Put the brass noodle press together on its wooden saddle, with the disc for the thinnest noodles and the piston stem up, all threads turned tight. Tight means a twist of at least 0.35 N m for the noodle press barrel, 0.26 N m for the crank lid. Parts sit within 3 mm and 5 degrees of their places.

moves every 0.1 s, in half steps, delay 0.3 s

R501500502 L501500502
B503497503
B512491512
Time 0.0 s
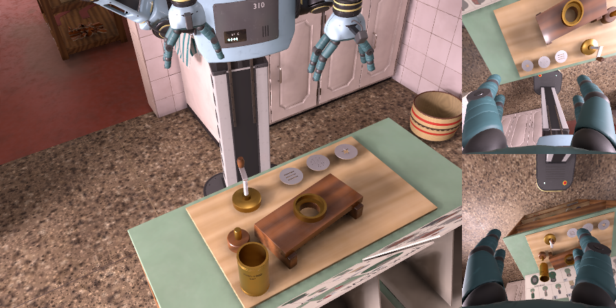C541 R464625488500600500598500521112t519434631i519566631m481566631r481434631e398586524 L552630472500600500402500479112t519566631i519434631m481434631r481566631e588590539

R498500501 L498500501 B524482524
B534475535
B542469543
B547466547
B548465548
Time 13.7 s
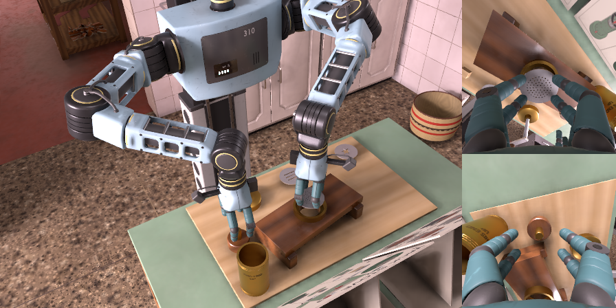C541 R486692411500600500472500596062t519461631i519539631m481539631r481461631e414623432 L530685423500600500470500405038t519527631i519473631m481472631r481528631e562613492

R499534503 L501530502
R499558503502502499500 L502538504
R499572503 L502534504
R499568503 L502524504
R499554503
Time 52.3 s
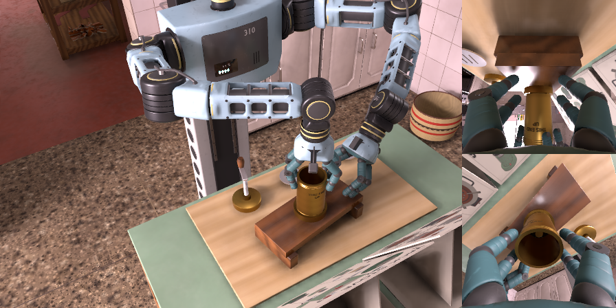C541 R531673424500600502401500515062t519461631i519539631m481539631r481461631e455617434 L550692438444571456561500421059t518537631i519462631m481463631r481538631e602627530

Rt500499500i500495500m500495500r500505500
Rt500499500i500500499m500499500r500505500
Rt500503500i500495500m500496500
Rt500509499i500489498m500489498r500511498 Li500503500
Rt500514498i500481496m500481496r500519496
R500500500500522500500i500480496m500480496r500520496
R500500500500564500500
R500500500500600500500e502486504
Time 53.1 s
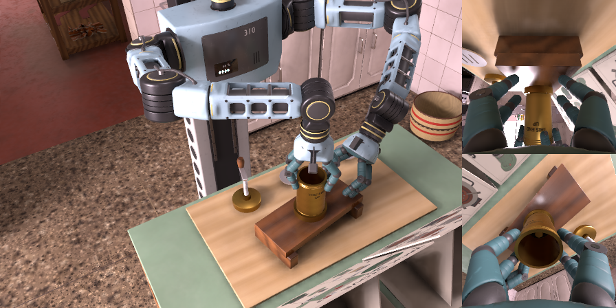C541 R530673424500600502401500515053t519465631i519534631m481534631r481466631e455617434 L550692438444571457561500421058t518537631i519462631m481463631r481538631e602627530

R500500500500622500500
R500500500500630500500
R500500500500632500500 Li500503500
R500500500500634500500
R500500500500634500500
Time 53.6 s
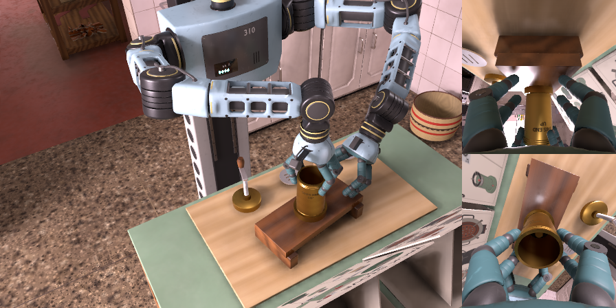C541 R531673424501600501430500571053t519465631i519534631m481533631r481467631e454615435 L550692438444571457561500421058t518537631i519462631m481463631r481538631e602627530

R500500500500628500500 Li500504500
R500500500500620500500
R499500498500604500500
R499500498500588500500
R499500498500568500500 Lt501500500
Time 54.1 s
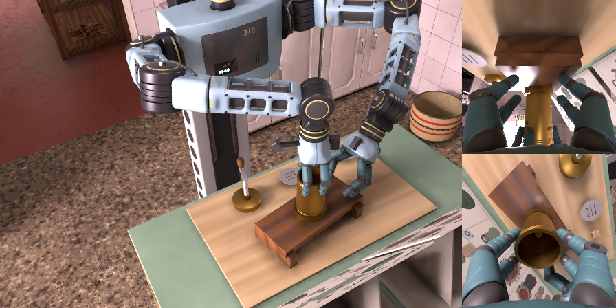C541 R531673424501600500514500599052t519465631i519533631m481533631r481467631e455612435 L550692438444571457561500421058t518537631i519462631m481463631r481538631e602627530

R499500498500552500500
R499500498500536500500
hold
hold
Li500504501
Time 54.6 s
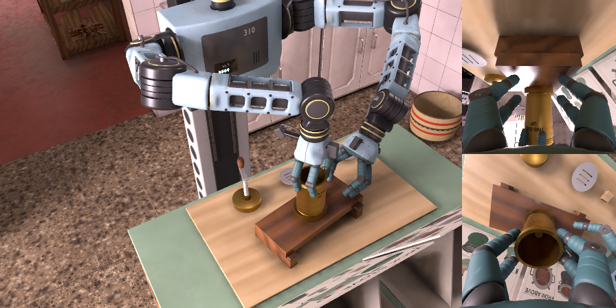C541 R531673424501600499557500582052t519465631i519533631m481533631r481467631e455611436 L550692438444571457561500421058t519538631i519463631m481463631r481538631e602627530

Lt501499501
hold
Rt500509499i500486498m500487498r500513498
Rt500503500i500495500m500496500r500505500 Lt501499500
Rt500499500i500501500m500501500r500499500
R500498500500504500500t500497500i500503500m500503500r500497500
R498496501t500495500i500505500m500505500r500495500 L498510501i500504500
R498482501t500485500i500515500m500516500r500484500 L498504501
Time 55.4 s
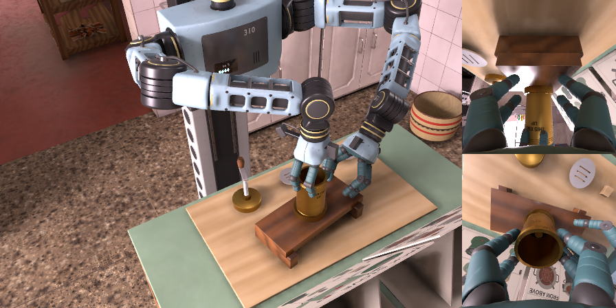C541 R531673424501600499560500580054t519465631i519535631m481534631r481466631e455611436 L550692438444571457561500421058t519537631i519463632m481463631r481538631e602627530

R498464501500498500500i500515499m500514500r500484499 L498498501
R493434503500490500500t499492500i500510500m500510500r500489500 L498490501
R485414509500474500500i500503500r500496500e487462510 L496486502
R467424520500440500500e469466504 L497486504i500499499
R448450531500404500500t500501500i500499500r500501500 Lt499500499i500497499
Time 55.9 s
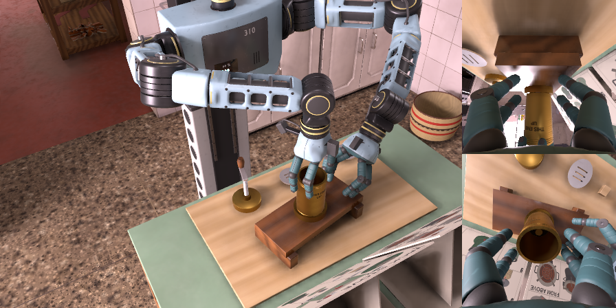C541 R531668423501600499559500581083t519450631i519549631m481548631r481451631e455609436 L550692438444571457561500421055t519536631i519465632m481463631r481538631e602627530

R437476536501380502500 Lt499501500
R431492537501370502500 Li500498500
R431498537500366504500
R432500538499364503500
R431500541499364503500
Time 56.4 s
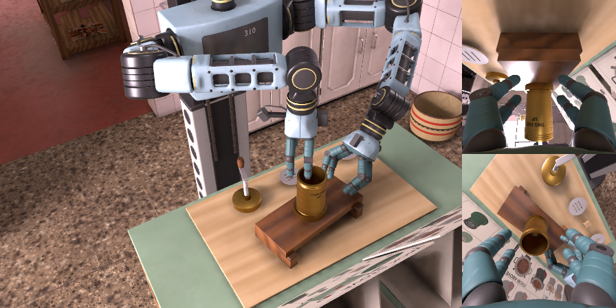C541 R522658429501600500500500600082t518451631i519549631m481549631r481451631e444605435 L550690438444571457561500421057t519537631i519463631m481463631r481538631e602626531

R430500539501364502500
R430500539501364502500e440516495 L496498502
R430500539501364502500e439516498
R430502539501364502500e440518499
R432504538501366502500e443522500
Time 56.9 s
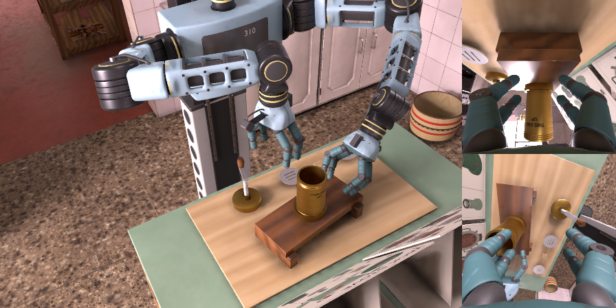C541 R508658436501600499418501557082t518451631i519549631m481549631r481451631e431608433 L550690438444571457561500421058t519538631i519463631m481463631r481538631e602626531

R436522537501374502500
R443544533501386502500
R460572523501420502500
R478588515501454502500
R490584507
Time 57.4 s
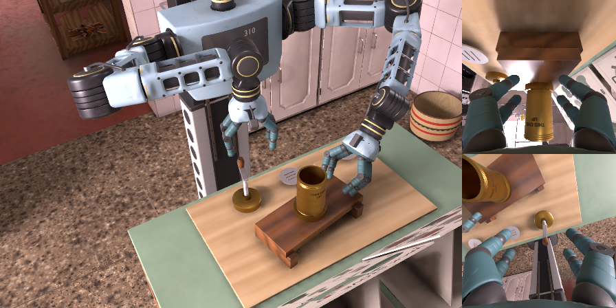C541 R494661444501600500405500468082t518451631i519549631m481549631r481451631e419613433 L549690438444571457561500421058t519538631i519463631m481463631r481538631e602626531

R495568504
R497542504
hold
hold
hold
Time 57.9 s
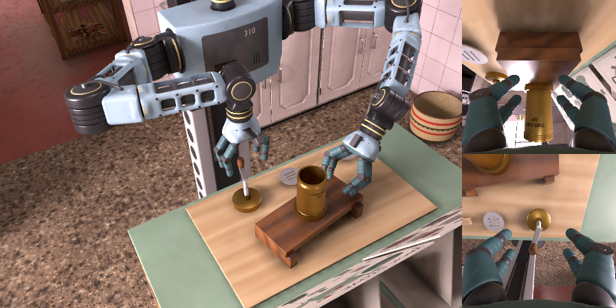C541 R492676445500600500413500450082t518451631i519549631m481549631r481451631e416620432 L549690438444571457561500421058t519538631i519463631m481463631r481538631e602626531

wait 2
R501514502
R502532504499498498500
R502560504e507518497
R500582504
R500598504
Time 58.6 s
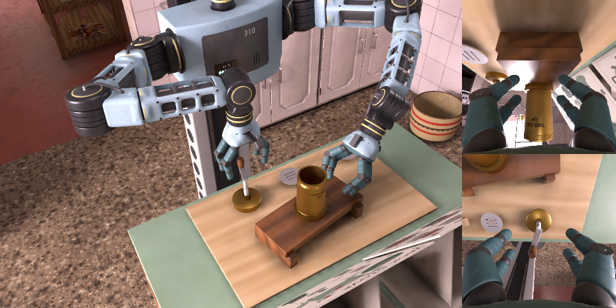C541 R492678445500600500413500450082t518451631i519549631m481549631r481451631e417622432 L549690438444571457561500421058t519538631i519463631m481463631r481538631e602626531

R499606503
R499604503
R497594504
R497576504
R497556504
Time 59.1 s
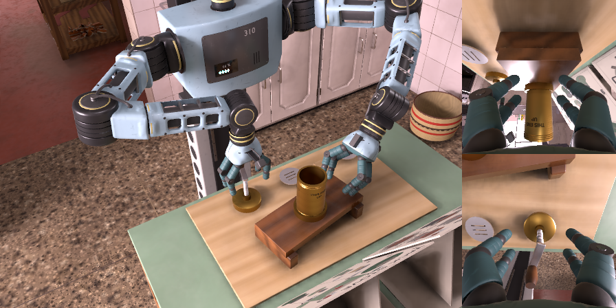C541 R492696446500600500414500449082t518451631i519549631m481549631r481451631e419629431 L549690438444571457561500421058t519538631i519463631m481463631r481538631e602626531

R498532501
hold
R498504501
hold
hold
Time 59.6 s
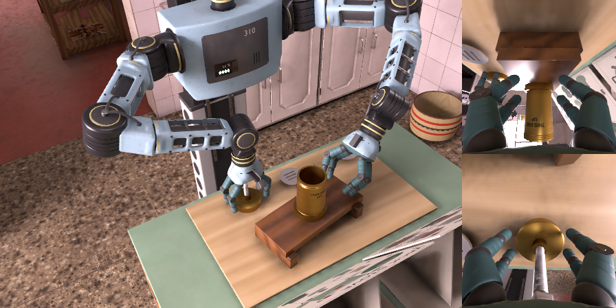C541 R492710446500600500414500449082t518451631i519549631m481549631r481451631e420634431 L549690438444571457561500421058t519538631i519463631m481463631r481538631e602626531

Rt500505500i500495500m500496500r500504500
hold
Rt500505500r500504500
Rt500505500i500495500m500496500r500504500
Rt500505500i500495500m500496500r500504500
Rt500505500m500496500r500505500
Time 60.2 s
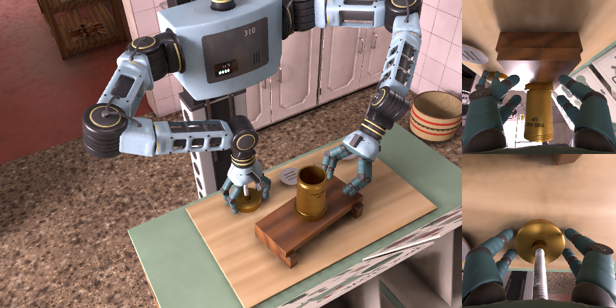C541 R492710446500600500414500449074t518455631i519545631m481546631r481454631e420634431 L549690438444571457561500421058t519538631i519463631m481463631r481538631e602626531

Rt500505500i500501500m500496500r500505500
Rt500501500i500501500m500496500r500505500
Rt500504500i500494500m500495500
Rt500510499i500481498m500484498r500515498
Rt500517498i500471496m500473496r500525496
Rt500519497i500470495m500471495r500528495
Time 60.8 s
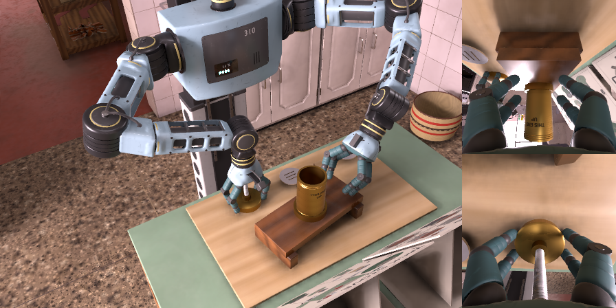C541 R492710446500600500414500449065t519461631i519542631m481542631r481460631e420634431 L549690438444571457561500421058t519538631i519463631m481463631r481538631e602626531

R499496503
R499480503i500472495
R499456503
R498418501e492460502 Le499500498
R499384503 L499498503
R499362503
R503350501
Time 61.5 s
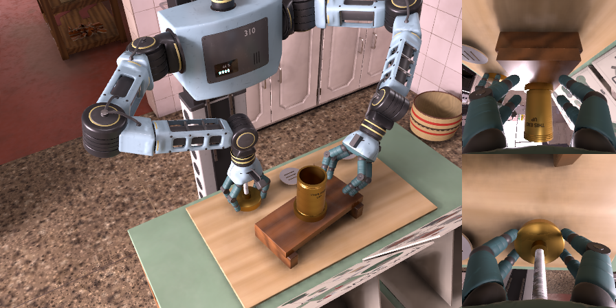C541 R492706446500600500414500449062t519462631i519540631m481540631r481461631e419632431 L549690438444571457561500421058t519538631i519463631m481463631r481538631e602626531

R511346495
R525348486
R554362470e555442501
R588384452e588446499
R622420434
